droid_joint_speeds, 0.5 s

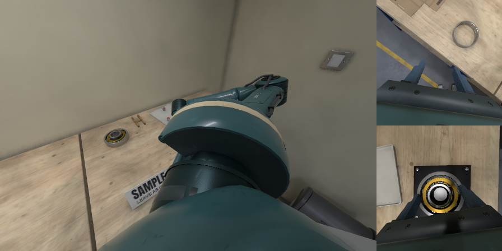R joints 90 119 -110 132 -123 91 130, 168 -536 59, -16 -39 -91, -92 39 0, 94. L joints 64 67 -60 125 -113 81 44, 454 257 149, 43 -9 -90, -18 -98 1, 68. Torso joints 411. Base. Head -73 40. Camera 54 -82 500, 23 -74 -64, -96 -29 0

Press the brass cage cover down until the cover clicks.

[0.00, 0.02, 0.06, 0.02, 0.03, 0.04, -0.03, 0.14, 0.00, 0.00, 0.00, 0.00, 0.00, 0.00, 0.00, 0.38, 0.000, 0.000, 0.000, 0.000, 0.00, 0.00]
